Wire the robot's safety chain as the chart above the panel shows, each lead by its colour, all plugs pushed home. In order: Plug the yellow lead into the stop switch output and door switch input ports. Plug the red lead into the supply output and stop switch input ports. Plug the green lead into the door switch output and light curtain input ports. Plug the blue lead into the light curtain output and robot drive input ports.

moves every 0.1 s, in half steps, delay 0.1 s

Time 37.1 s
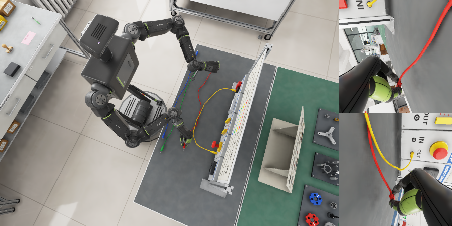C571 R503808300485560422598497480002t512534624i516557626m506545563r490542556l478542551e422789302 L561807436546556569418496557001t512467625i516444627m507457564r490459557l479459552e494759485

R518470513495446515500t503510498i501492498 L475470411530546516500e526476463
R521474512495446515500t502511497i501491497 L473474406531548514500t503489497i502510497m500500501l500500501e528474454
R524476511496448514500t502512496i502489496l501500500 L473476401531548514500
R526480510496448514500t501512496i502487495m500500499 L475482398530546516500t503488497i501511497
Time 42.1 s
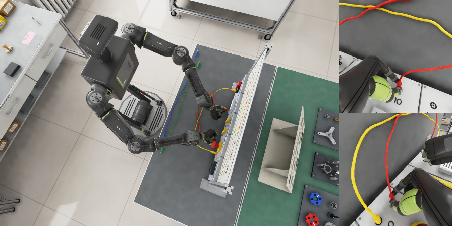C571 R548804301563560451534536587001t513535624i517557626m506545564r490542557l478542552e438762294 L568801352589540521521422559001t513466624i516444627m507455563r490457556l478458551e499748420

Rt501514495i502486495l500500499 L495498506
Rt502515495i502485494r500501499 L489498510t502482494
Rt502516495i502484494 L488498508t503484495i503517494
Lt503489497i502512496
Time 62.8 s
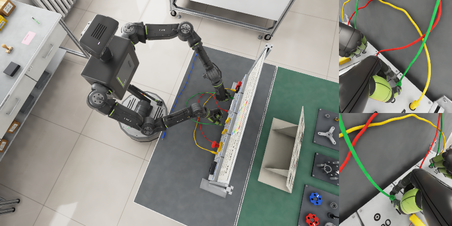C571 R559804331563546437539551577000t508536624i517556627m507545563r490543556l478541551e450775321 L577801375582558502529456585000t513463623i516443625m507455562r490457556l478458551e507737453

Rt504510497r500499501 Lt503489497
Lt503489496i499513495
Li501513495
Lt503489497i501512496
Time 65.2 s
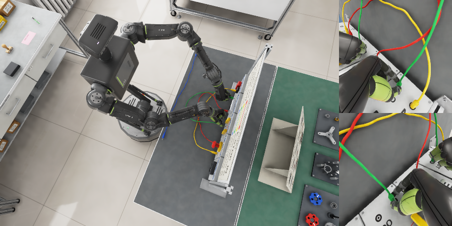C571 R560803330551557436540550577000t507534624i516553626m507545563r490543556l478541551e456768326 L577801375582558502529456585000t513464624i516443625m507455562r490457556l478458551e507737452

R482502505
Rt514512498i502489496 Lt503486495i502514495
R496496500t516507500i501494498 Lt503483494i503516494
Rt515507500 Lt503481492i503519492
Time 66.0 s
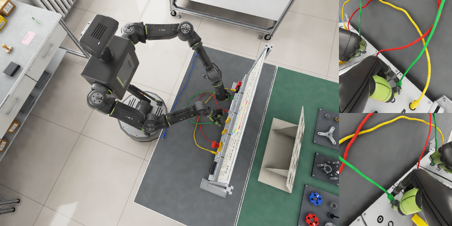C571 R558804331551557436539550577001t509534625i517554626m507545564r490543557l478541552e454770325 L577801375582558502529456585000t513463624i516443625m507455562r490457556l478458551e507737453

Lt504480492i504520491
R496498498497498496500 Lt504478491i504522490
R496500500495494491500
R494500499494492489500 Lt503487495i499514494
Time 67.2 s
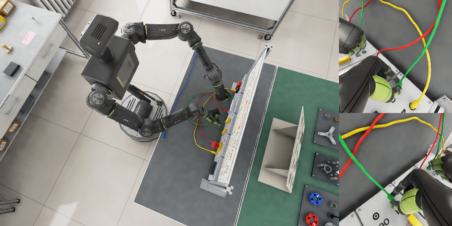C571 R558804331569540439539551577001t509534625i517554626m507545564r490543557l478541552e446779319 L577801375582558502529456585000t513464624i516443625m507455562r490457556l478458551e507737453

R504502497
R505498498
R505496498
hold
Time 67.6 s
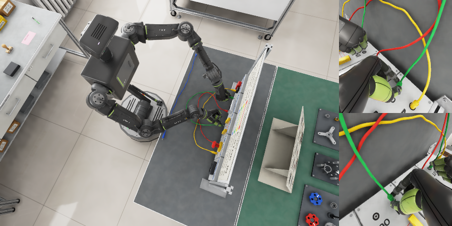C571 R559804330570537439539551577001t509534625i517554626m507545564r490543557l478541552e447778319 L577801375582558502529456585000t513464624i516443625m507455562r490457556l478458551e507737453

hold
hold
hold
R497496501501504503500
R499494502503508508500 Lt502488496
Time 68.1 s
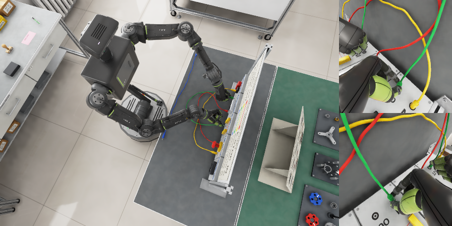C571 R559804330569538439540551576001t509534625i517554626m507545564r490543557l478541552e448778320 L577801375582558502529456585000t513464624i516443625m507455562r490457556l478458551e507737453

R501492503507508510500
R499492502507508510500
R498492504507508510500
R497494501506510511500
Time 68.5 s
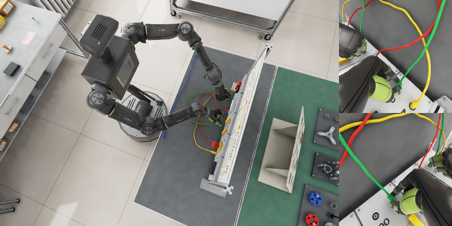C571 R560803331562546436541550576001t509534625i517554626m507545564r490543557l478541552e451775322 L577801375582558502529456585000t513464624i516443625m507455562r490457556l478458551e507737453

R497494501506510511500
R497494501507508510500
R494494499507508510500
R494494499505508509500
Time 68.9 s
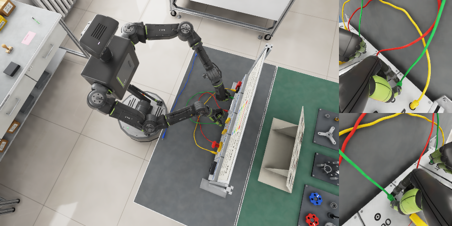C571 R559803331553554435542550576001t509534625i517554626m507545564r490543557l478541552e454771325 L577801375582558502529456585000t513464624i516443625m507455562r490457556l478458551e507737453

R499496497
R505498498502502501500
R508498497
R505498498500500500500
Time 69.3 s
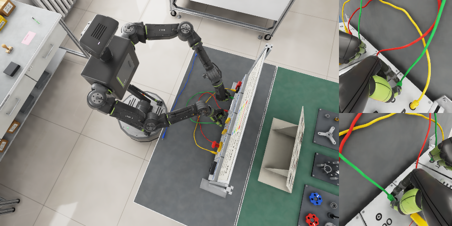C571 R560803330550556434542550575001t509534625i517554626m507545564r490543557l478541552e456769327 L577801375582558502529456585000t513464624i516443625m507455562r490457556l478458551e507737453

R502496496t502511497i501489496
Rt501513496i501488496r499500499
Rt501515495i502486495m500500499
Rt501517495i503485494l500500499
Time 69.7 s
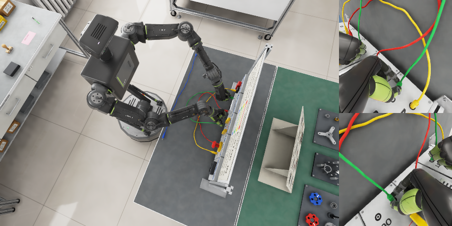C571 R560803331550556434542550575000t509534625i517553626m507545564r490543557l478541552e456768327 L577801375582558502529456585000t513464624i516443625m507455562r490457556l478458551e507737452

Rt501518494i503484493r500500499
Rt502519493i502484493
R498498499t512515496i500488495
Rt509503500i498499500 Lt502486495i502513495
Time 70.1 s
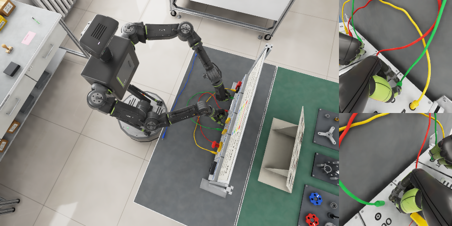C571 R561803330550556434542550575000t509549619i520540621m507545563r490543556l478541551e456768327 L577801375582558502529456585000t513464624i516443625m507455562r490457556l478458551e507737453

Rt507501501i499500500 Lt502483494i502516494
Rt507503499i500497498 Lt502485495i502514495
Rt508505499i501496498 Lt502489496i502510496
Lt503488496i502512496
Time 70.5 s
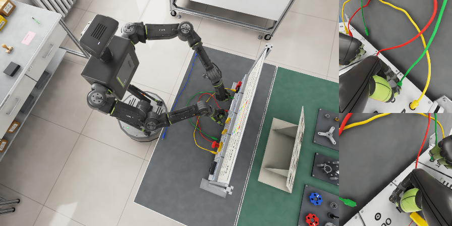C571 R561803330551556434542550575000t509549620i519540621m507545563r490543556l478541551e456768327 L577801375582558502529456585000t512463623i516443625m507455562r490457556l478458551e507737453

Lt503485495i503514494
Rt506497501i498503501m500501498r500501498l500501499 Lt503489496i502511496
Rt504492503i497507503m500500499r500500499l500501500 Lt503487496i502513495
R496498500i498506503m500499502r500499502l501500502 Lt502490497i501510497
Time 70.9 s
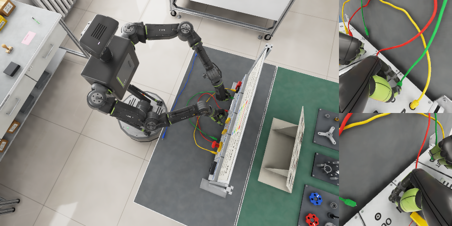C571 R561803330550556434542550575000t509548620i519542622m507545562r490543555l478542550e456768327 L577801375582558502529456585000t513463623i517443625m507455562r490457556l478458551e507737453

R488498503i500506503m500499504r500499504l501499503 Li501510496
R481500507t505495502m500499504r500499504l501498503 Lt502487495i501513495
R485500504t505497502m500500503l501499502 Lt503484494i502516493
R493498501i501504502m500500503r500499502l501499502 Lt503489496i502510496
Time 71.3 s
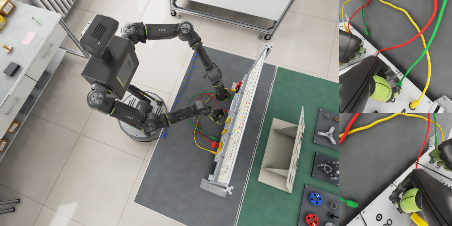C571 R559803331551556434542550575000t509547621i519543623m507544566r490542559l479540554e455770326 L577801375582558502529456585000t512463623i516443625m507455562r490457556l478458551e507737453

hold
Rt504496502i501505502l500500501
Ri500506502m500500501r500500501l500500501 Lt502490497
Rm500500502r500500502l500500501
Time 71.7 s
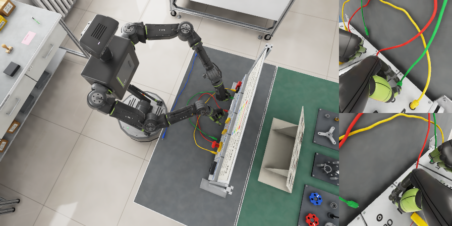C571 R559803331550556434542550575000t509547621i520544623m507544569r490541561l479540555e455770326 L577801375582558502529456585000t513463623i517443625m507455562r490457556l478458551e507737453

Ri500505502
R497496501t503495501i501506502l501500501
hold
Rt502496501i501505502
Ri501505502r500500499
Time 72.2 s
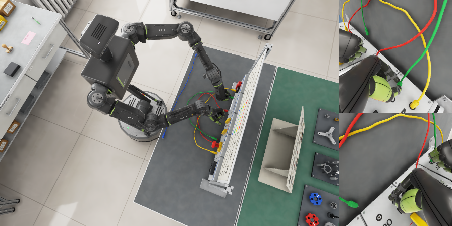C571 R559803331550556434542550575000t509546620i520543623m507544570r490541563l479540557e455770326 L577801375582558502529456585000t513463623i517443625m507455562r490457556l478458551e507737453

Rm500500499l500500499
Ri501504501r500500498 L498498499t503487496i502513496
Rm500500498l500500499 L502498496501496498500t503486495
L504498495i501514495
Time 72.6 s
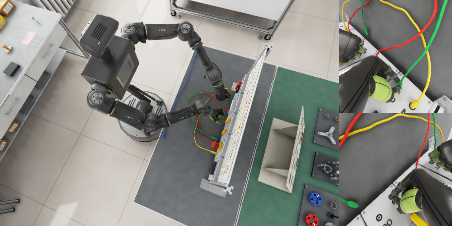C571 R559803331551556434542550575000t509546621i521545623m507544569r490541561l479540556e455770326 L577801375582557503528456585000t513463623i518443625m507455562r490457556l478458551e507737452

L509498495499496497500t502483494i501517493
L513498495t503480492i503520491
Rt502498501 L515498496t503478491i504522490
L513502500t504489495i502513494m500500501
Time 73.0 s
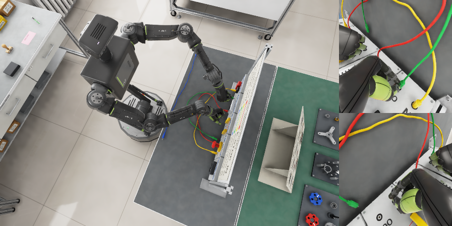C571 R558803331550556434542550575000t509545621i521546624m507544568r490541561l479540555e455770326 L579800374582557504526456586000t512457622i517448623m507455562r490457556l478458551e507737450

L513502501t504494498i502508497m500500502r500501502l501500501
L510502502t503500501i500501500m499501511r500503509l501502508
L506502505m499501509r500502508l501502507
Lm500500505r500501504l500501504
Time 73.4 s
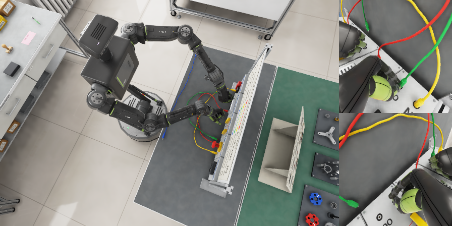C571 R558803331551556434542550575000t509545621i521547624m507544568r490541561l479540555e455770326 L581800373582557504526456586000t513458623i517447624m506457571r490460563l479460557e507738448

Li500502499
Ri500501501 Lm500500499l500500499
L501502507t502500500i500501500
L498500504t502505501i500497501m500500501r500500501l500500501
L496500503t502510501i499492501m500500502r500500502
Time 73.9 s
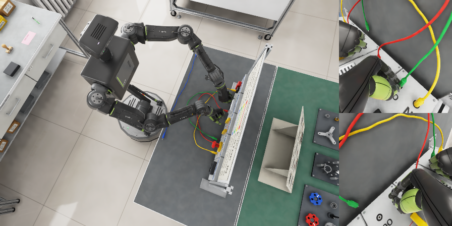C571 R558803331551556434542550575000t509545621i521547625m507544568r490541561l479540555e455770326 L581800373582557504526456586000t514459623i516446624m506456571r490460563l478461557e507738448

L496500503t502511501i499491501m500500502l500500502
L489500506i499491501m500500502r500500502
L471498511t500504501
L460500515i500499500
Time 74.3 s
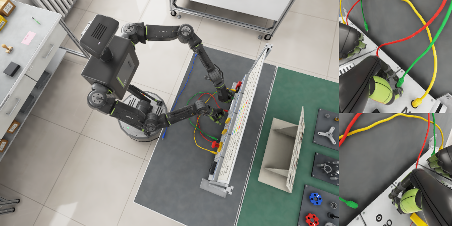C571 R559803331550556434542550575000t509545621i521547624m507544568r490541561l479540555e455770326 L579801375582557504526456586009t515470624i516436626m506456574r490460566l478461559e507737451

L461506517
L474506514
Rt502499501 L487502505
hold
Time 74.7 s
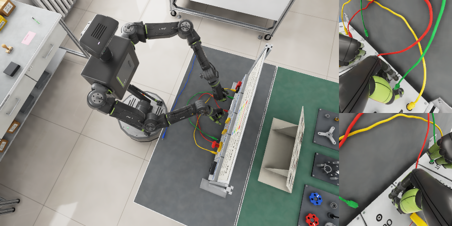C571 R559803331550556434542550575000t509545621i521547624m507544568r490541561l479540555e455770326 L574802377582556504526456586009t515471625i516436625m506456574r490460566l478461559e507736456

hold
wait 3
L496496500
hold
hold
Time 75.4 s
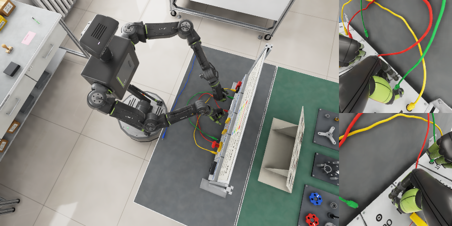C571 R559803331551556434542550575000t509545621i521547625m507544568r490541561l479540555e455770326 L573802377582557504526456586009t515471625i516436625m506456574r490460566l478461559e507736456

Rt503499500 L498500499t500493500i500505500
L498502499
Lt500494500i500505500
Lt500494500i501505500
Lt500495500i501505500
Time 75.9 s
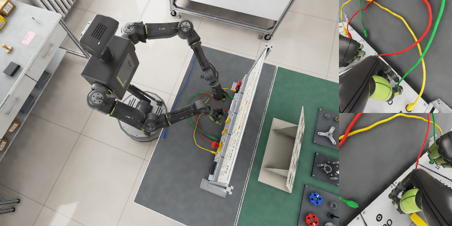C571 R559803331550556434542550575000t510545621i521547625m507544568r490541561l479540555e455770326 L574802377582557504526456586000t515464625i516442626m506456574r490460566l478461559e507737456

Lt500494500i501505500
Lt499494500i500506500
Lt500493498i500506498
Lt500488496i501510496m500500497r500500497l501500498
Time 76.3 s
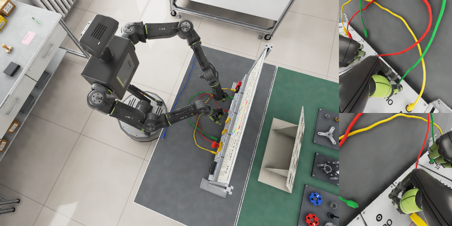C571 R559803331551556434542550575000t510545621i521547625m507544568r490541561l479540555e455770326 L573802377582557504526456586000t515461626i516445627m506456574r490460566l478461559e507737456

Rt502499501 L501498498500500500500t501486496i502510497
Lt500485496m500500497r500500497l501500497
Li501508497m500500497r500500497
Lt500485496m500500497l500500498
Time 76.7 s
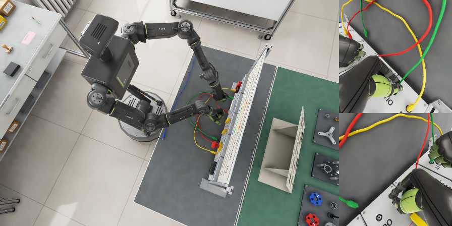C571 R558803331551556434542550575000t510544621i521547625m507544568r490541561l479540555e455770326 L573802377582557504526456586000t516461626i517447626m506456571r490460563l479460557e507737456

Lr500499498l500499498
L501496498l500499499
L504494497t500484496i502510497r499499500
L509494495m500500501l500501501
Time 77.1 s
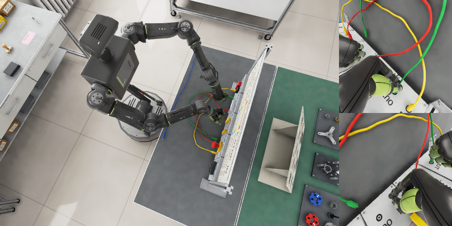C571 R559803331551556434542550575000t510544621i521547625m507544568r490541561l479540555e455770326 L573802377582557504526456586000t516461626i516448626m506456568r490459561l479460555e507737455

L513494495r500500501
L518494495i501512496
L523494493e500496482
L526494492e501496478
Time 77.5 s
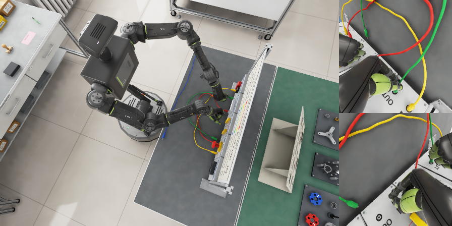C571 R558803332551556434542550575000t510544621i521547625m507544568r490541561l479540555e455770326 L574802377581558505526456586000t516460626i517447626m506456569r490459561l479461556e507736453

L528492493e500504485
L523496498t497482494i502513495
Lt497483495i502511496
hold
